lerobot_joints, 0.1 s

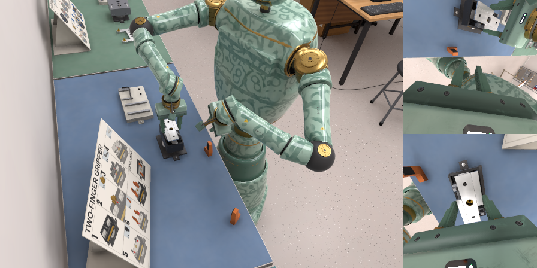R joints 88 23 -103 106 -127 90 -12, 400 -61 104, 0 1 -100, 94 -34 0, 56. L joints 64 49 -65 126 122 -89 -104, 328 92 202, -19 -53 -82, -28 -78 57, 25. Torso joints 396. Base. Camera 948 716 1040, -47 -52 -71, -78 62 7
{"right_j1.pos": 87.9, "right_j2.pos": 22.9, "right_j3.pos": -103.5, "right_j4.pos": 105.6, "right_j5.pos": -127.5, "right_j6.pos": 90.5, "right_j7.pos": -12.4, "right_grip.pos": 51, "left_j1.pos": 64.0, "left_j2.pos": 49.5, "left_j3.pos": -65.5, "left_j4.pos": 125.8, "left_j5.pos": 122.2, "left_j6.pos": -88.6, "left_j7.pos": -103.8, "left_grip.pos": 23, "t1.pos": 396.1, "forward.pos": 0.0, "left.pos": 0.0, "turn_left.pos": 0.0}

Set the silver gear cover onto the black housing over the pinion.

{"right_j1.pos": 87.3, "right_j2.pos": 22.9, "right_j3.pos": -103.7, "right_j4.pos": 105.4, "right_j5.pos": -127.9, "right_j6.pos": 89.9, "right_j7.pos": -12.2, "right_grip.pos": 42, "left_j1.pos": 64.0, "left_j2.pos": 49.5, "left_j3.pos": -65.5, "left_j4.pos": 125.9, "left_j5.pos": 122.2, "left_j6.pos": -88.6, "left_j7.pos": -103.8, "left_grip.pos": 23, "t1.pos": 396.1, "forward.pos": 0.1, "left.pos": 0.0, "turn_left.pos": 0.0}
